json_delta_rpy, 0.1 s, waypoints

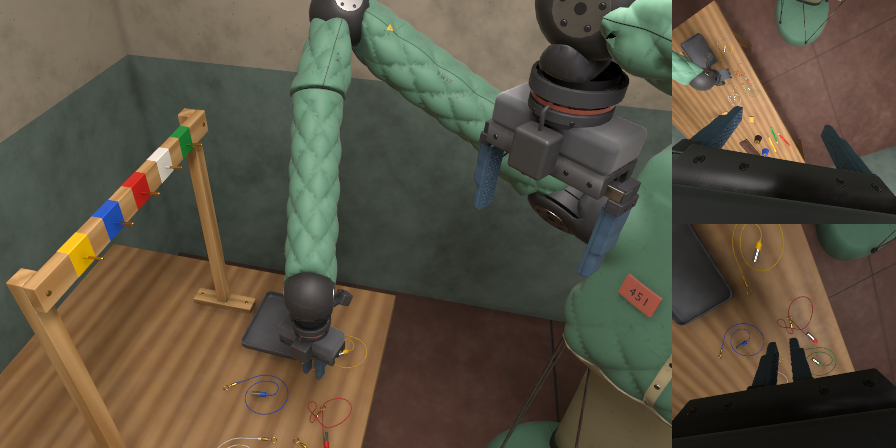R 596 -373 132, 0 0 -100, -40 92 0, 17. L 541 -62 663, 0 0 -100, 0 100 0, 110. Camera 917 134 981, -46 -62 -64, -80 60 0

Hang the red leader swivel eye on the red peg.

{"right": {"position": {"x": 0.7, "y": 14.4, "z": -58.7}, "rotation": {"roll": 0.4, "pitch": -0.2, "yaw": -0.8}}, "left": {"position": {"x": -0.4, "y": 1.2, "z": 0.4}, "rotation": {"roll": -0.1, "pitch": 0.0, "yaw": 0.0}}}
